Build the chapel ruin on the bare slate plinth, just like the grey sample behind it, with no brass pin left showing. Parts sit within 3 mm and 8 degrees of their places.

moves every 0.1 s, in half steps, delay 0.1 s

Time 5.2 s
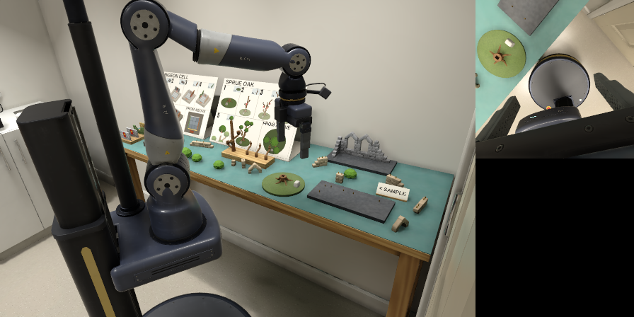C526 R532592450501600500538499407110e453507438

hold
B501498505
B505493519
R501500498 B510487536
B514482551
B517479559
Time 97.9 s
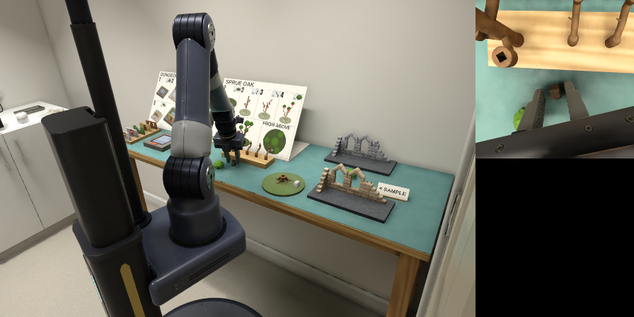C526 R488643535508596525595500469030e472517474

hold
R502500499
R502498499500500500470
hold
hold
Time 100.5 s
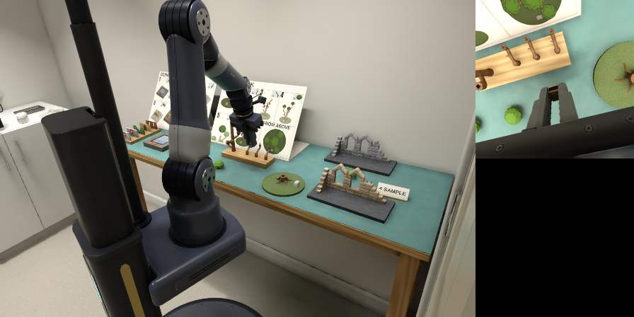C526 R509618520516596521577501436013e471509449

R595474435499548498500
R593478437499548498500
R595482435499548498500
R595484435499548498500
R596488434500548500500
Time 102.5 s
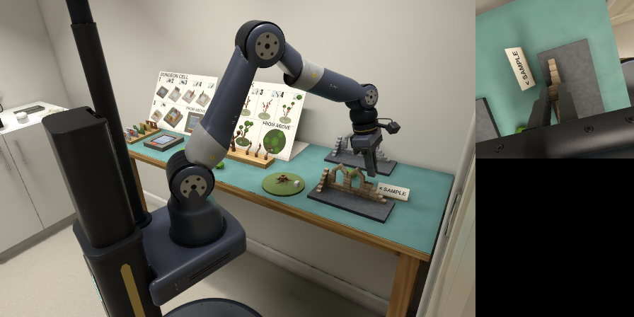C526 R594622460521597484438500421013e512523448

hold
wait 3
R497498500
hold
R498498501
hold
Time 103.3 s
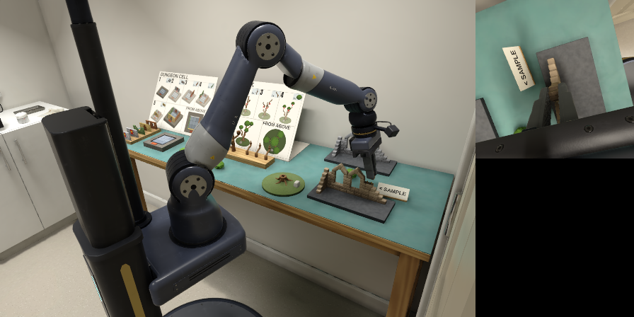C526 R594623460521597484438501421013e513523448

hold
R499500498
R497504500
R496508498
R497510500
R497510500
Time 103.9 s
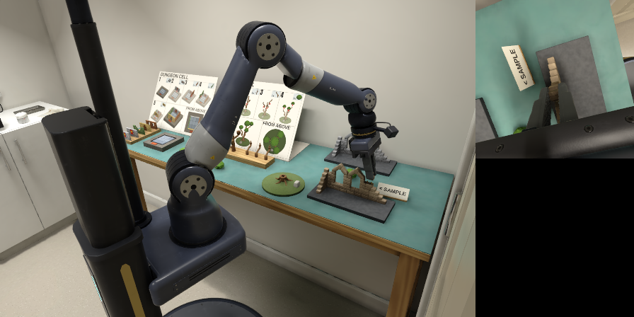C526 R593624460521597484438501421013e513523449

R497510500
R497510500
R499510498
R499510498
hold
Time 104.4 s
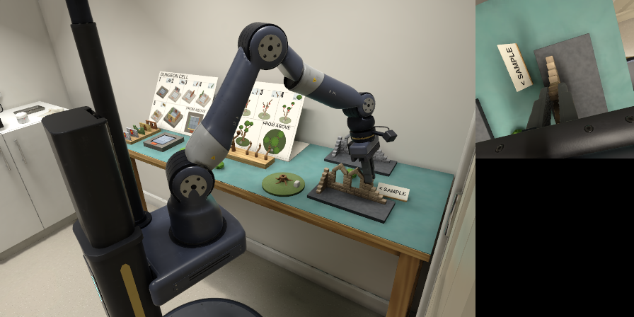C526 R593627460521597484438501421013e514524449

hold
R500502500500500500517
hold
hold
R499498498
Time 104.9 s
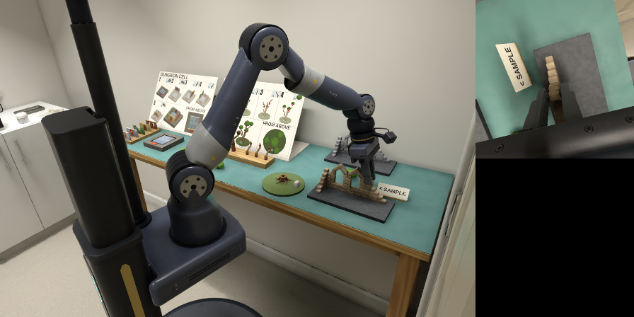C526 R593628461521597484438501421025e515525449

R499494498
R499476498
R497454497
R491430489
R482418479
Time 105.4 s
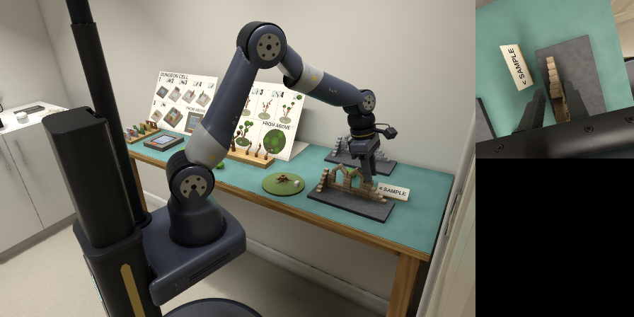C526 R593623460521597484438501421030e512523448

R465426457
R452448439
R457470442
R470486460
R484494482
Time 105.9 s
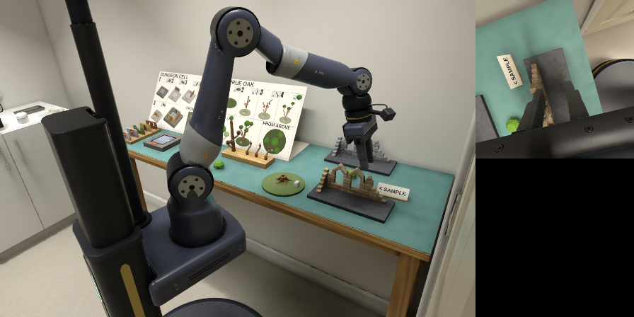C526 R584607449521596485438501421030e498514441

R495498494
hold
hold
hold
hold
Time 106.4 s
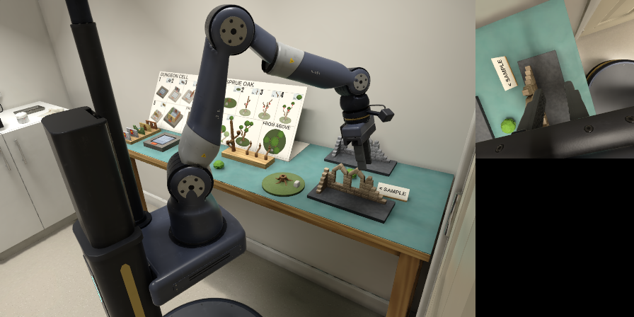C526 R582607446521597484438501421030e496513440

hold
hold
hold
hold
hold
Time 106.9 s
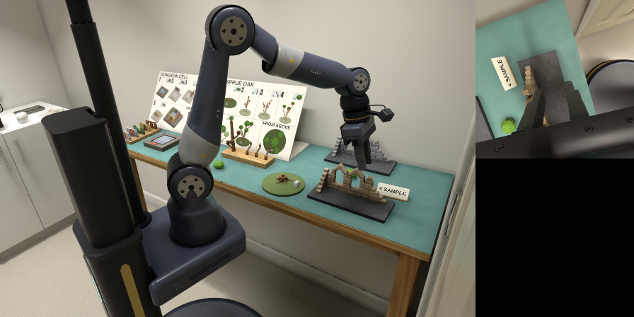C526 R582607446521597484438501421030e496513440

hold
hold
hold
hold
hold
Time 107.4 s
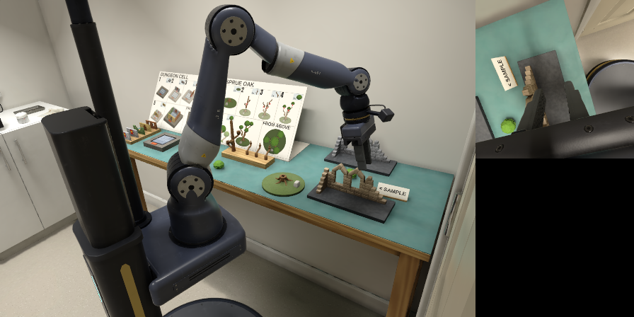C526 R582607446521597484438501421030e496513440

done
